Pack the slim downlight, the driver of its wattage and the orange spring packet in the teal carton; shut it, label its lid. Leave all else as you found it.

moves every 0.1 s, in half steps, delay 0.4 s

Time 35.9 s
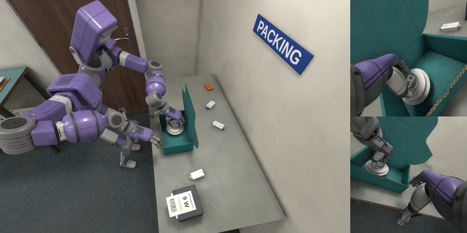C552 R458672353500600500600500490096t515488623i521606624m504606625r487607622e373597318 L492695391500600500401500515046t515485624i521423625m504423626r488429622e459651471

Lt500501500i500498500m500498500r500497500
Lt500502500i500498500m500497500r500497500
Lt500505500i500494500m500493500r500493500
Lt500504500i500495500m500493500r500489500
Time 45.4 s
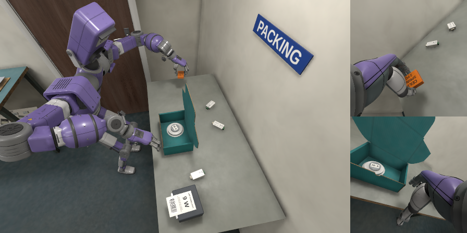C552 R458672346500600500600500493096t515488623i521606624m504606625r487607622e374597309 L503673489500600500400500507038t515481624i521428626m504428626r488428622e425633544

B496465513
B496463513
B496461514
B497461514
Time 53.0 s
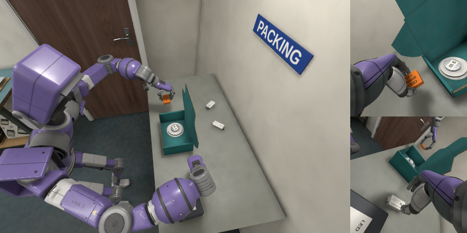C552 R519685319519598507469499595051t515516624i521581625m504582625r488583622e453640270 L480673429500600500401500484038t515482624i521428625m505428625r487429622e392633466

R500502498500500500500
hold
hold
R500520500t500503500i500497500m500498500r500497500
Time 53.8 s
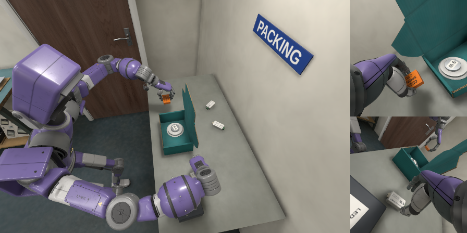C552 R520687319519598508465500594056t515512624i521582625m504583625r488583622e454640272 L480673429500600500401500484038t515482624i521428625m505428625r487429622e392633466

R500540500t500497500i500501500m500498500
R500520500 Li500509498m499505498r501502500
hold
R500500500
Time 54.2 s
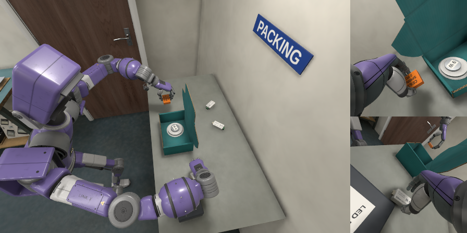C552 R520699319519598508465500594048t515517624i521578625m504581625r488580622e454644274 L480673429500600500401500484038t515482624i521428625m505428625r487429622e392633466

Rt500503500i500497500m500498500r500497500
Rt500509500i500491500m500492500r500492500
Rt500512500i500488500m500488500r500488500
Rt500511500i500488500m500488500r500488500
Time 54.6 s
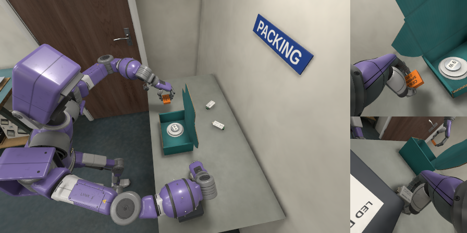C552 R520702319519598508465500593049t515515624i521579625m504579625r488580622e454646275 L480673429500600500401500484038t515482624i521428625m503428625r487428622e392633466

Rm500489500r500489500
Rt500506498i500498499m500501499r500499500
Rt501514496i500496498m500502498r500498499
Rt501520494i500494497m500501498r500501499
Rt500518496i500492498m500498499r500497499
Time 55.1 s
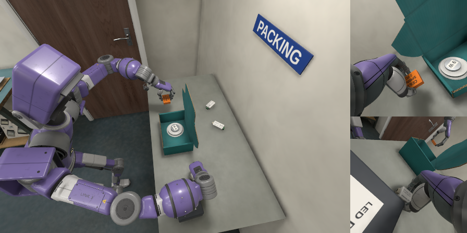C552 R520702319519598508465500593033t515522625i521569626m504569626r487569622e454645275 L480673429500600500401500484038t515482624i521428625m503428625r487428622e392633466

Ri499489497m500495499
hold
hold
R500474500500504500500i500489498
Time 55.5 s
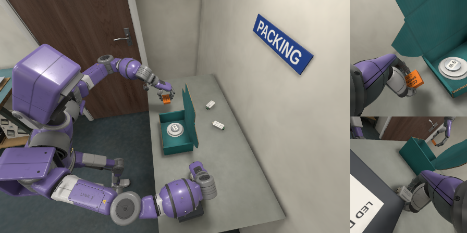C552 R520702319519598508465500594032t516524624i521570625m504571625r487569622e454646275 L480673429500600500401500484038t515482624i521428625m503428625r487428622e392633466

R498448502500510500500
R489432508500522500500
R474438516500532500500
R467448521500538500500
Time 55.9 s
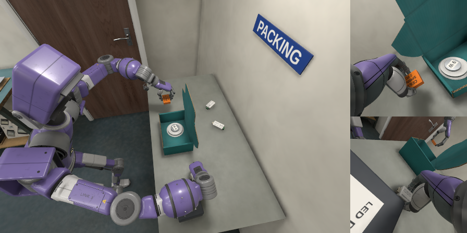C552 R520702319519598508465500594031t516524624i520570625m504570625r487569622e453645274 L480673429500600500401500484038t515482624i521428625m503428625r487428622e392633466

R463458524502540500500t498517495r501497499
R462464526502542502500e476480449
R462466526502542502500e479474457
R464466526502540502500
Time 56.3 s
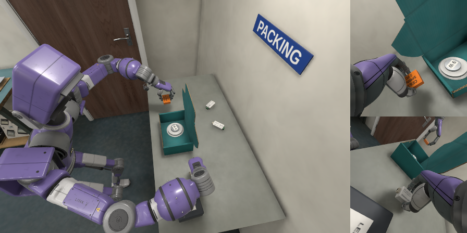C552 R517689321521598504481500598031t516523624i521570625m504570625r487569622e449642262 L480673429500600500401500484038t515482624i521428625m503428625r487428622e392633466

R466470526502540502500
R470472529502540500500
R471476533500540500500
R475478536500540502500
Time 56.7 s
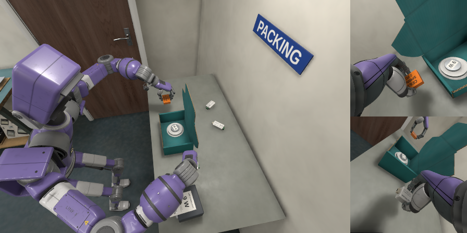C552 R509682326521598498511500599031t515523624i521569625m504570625r488569622e445637253 L480673429500600500401500484038t515482624i521428625m503428625r487428622e392633466

R478482540500540502500
R481486544500540500500
R483490545500540500500
R485494549500542500500
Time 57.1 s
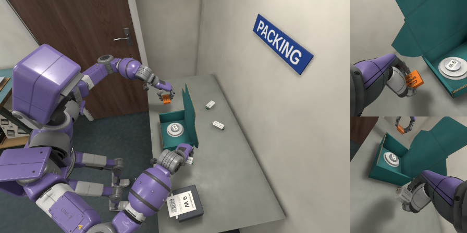C552 R503677332520598493538499593031t515523624i521569625m504570625r488569622e445634252 L480673429500600500401500484038t515482624i521428625m503428625r487428622e392633466

R490498550500540500500
R490500554500540500500e530494564
R493500556500540500500
R493500556500540500500
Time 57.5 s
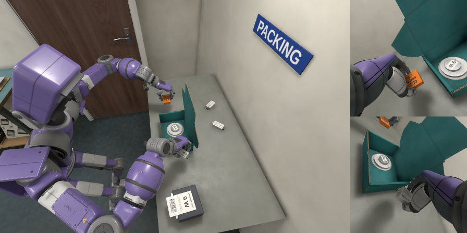C552 R499674341517598488562499578031t515523624i521569625m504570625r488569622e450633260 L480673429500600500401500484038t515482624i521428625m503428625r487428622e392633466

R492502554502540500500
R493502556502542500500
R492502554500540500500
R492500552498538500500
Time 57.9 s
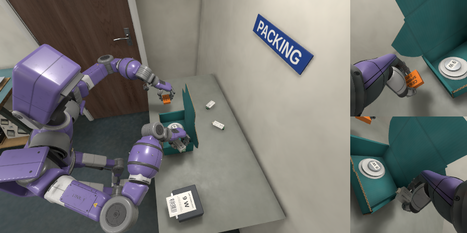C552 R497674352512598483582500557031t515523624i521569625m504570625r488569622e456633274 L480673429500600500401500484038t515482624i521428625m503428625r487428622e392633466

R493500546500534500500
R495500533500524500500e502490552
R497500519500514500500e501490530
R499500508e500496514
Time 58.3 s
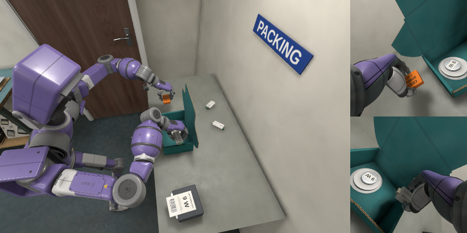C552 R496674361508598481594499535031t515523624i521569625m504570625r488569622e458633287 L480673429500600500401500484038t515482624i521428625m503428625r487428622e392633466

hold
hold
hold
R500520500
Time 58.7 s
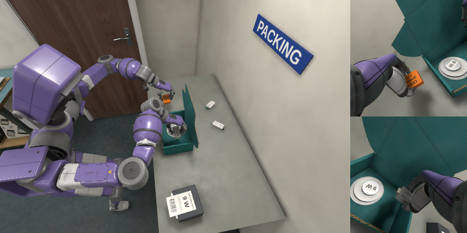C552 R495674369504598480599500516031t515523624i521569625m504570625r488569622e459632299 L480673429500600500401500484038t515482624i521428625m503428625r487428622e392633466

R500544500
R500576500500502500500
R500590500
R498592500
R500582500e492536501
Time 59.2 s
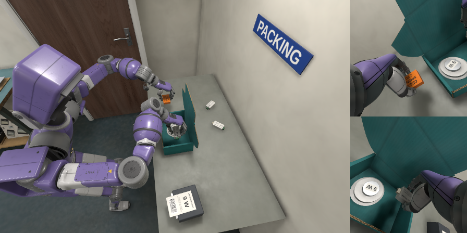C552 R495677369504598480599500517031t515523624i521569625m504570625r488569622e459635299 L479673429500600500401500484038t515482624i521428625m503428625r487428622e392633466

R500558500
R500538500t500513497i500492498m500498499r500497499
R500518500t500504499i500497499m500499500r500499500
R500506500t500499500i500501500m500501500r500501500 Lt499483497m501504499r500503499
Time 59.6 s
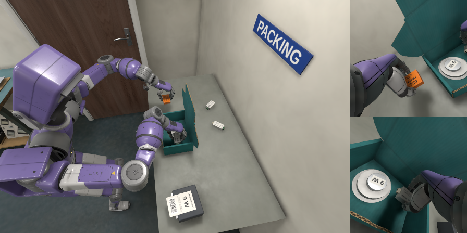C552 R495695369503598480599500516031t515523624i521569625m504570625r488569622e457644299 L480673429500600500401500484038t515482624i521428625m503428625r487428622e392633466

Rt500499500i500502500m500501500r500502500
Rt500499500i500502500m500502500r500502500
Rt500498500i500502500m500503500r500503500
Rt500496500i500505500m500505500r500506500
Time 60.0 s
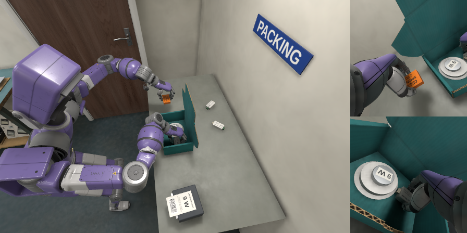C552 R495702369504598480599500516033t515522624i521569625m504570625r487569622e457646300 L480673429500600500401500484038t515482624i521428625m503428625r487428622e392633466

hold
hold
hold
hold
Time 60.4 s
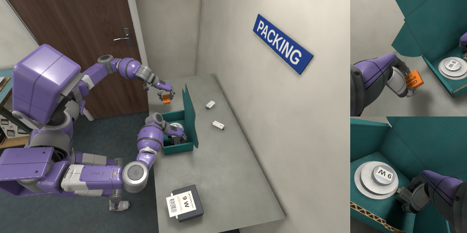C552 R495702369504598480599500516037t515520624i521572625m504573625r487572622e457646300 L480673429500600500401500484039t514482624i521429625m504428625r487428622e392633466

hold
R500476500
R500450500
R500420500
R500402498t500497500i500503500m500503500r500503500e509450494 L501500496t501483497r500502499
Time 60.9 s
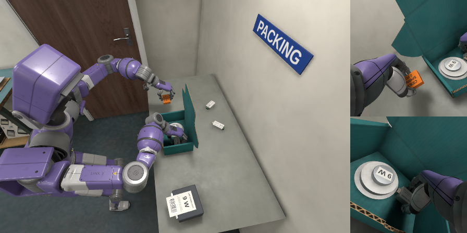C552 R495702369504598480599500516044t515517624i521576625m504576625r487577622e457646300 L480673429500600500401500484039t514482624i521429625m504428625r487428622e392633466

R501394484503496495500t500492500i500508500m500508500r500508500e510442474 L505500479
R503400465506494489500t500487500i500513500m500514500r500513500 L510502458
R503422439513490482500t500483500i500516500m500517500r500516500 L517502430
R504442420518486475500t500482500i500518500m500518500r500515499 L524502409
